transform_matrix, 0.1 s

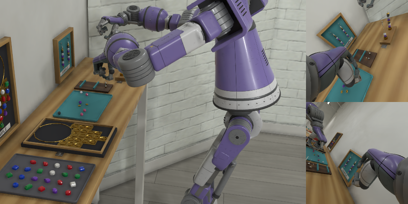R 614 -134 155, 26 62 -74, 30 68 67, 8, tips 17 31 106, 18 64 108, 6 43 74, -10 40 66. L 454 140 76, 0 0 -100, -92 40 0, 1, tips 17 -34 106, 18 -57 108, 7 -44 68, -10 -41 61. Base. Camera -265 1495 729, 32 -84 -44, -93 -37 4
right matrix: -0.919 0.297 0.260 0.614 0.395 0.682 0.615 -0.134 0.006 0.668 -0.744 0.155; gripper: 0.008; thumb: 0.017 0.031 0.106; index: 0.018 0.064 0.108; middle: 0.006 0.043 0.074; ring: -0.010 0.040 0.066
left matrix: -0.397 -0.918 0.004 0.454 -0.918 0.397 0.000 0.140 -0.002 -0.003 -1.000 0.076; gripper: 0.001; thumb: 0.017 -0.034 0.106; index: 0.018 -0.057 0.108; middle: 0.007 -0.044 0.068; ring: -0.010 -0.041 0.061
base: 0.000 0.000 0.000

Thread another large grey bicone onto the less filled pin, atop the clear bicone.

right matrix: -0.919 0.297 0.260 0.614 0.395 0.682 0.616 -0.134 0.006 0.668 -0.744 0.155; thumb: 0.017 0.030 0.106; middle: 0.006 0.043 0.075; ring: -0.010 0.040 0.067
left matrix: -0.291 -0.957 0.004 0.460 -0.957 0.291 0.001 0.089 -0.002 -0.003 -1.000 0.094; thumb: 0.018 -0.036 0.106; index: 0.018 -0.055 0.107; middle: 0.007 -0.044 0.069
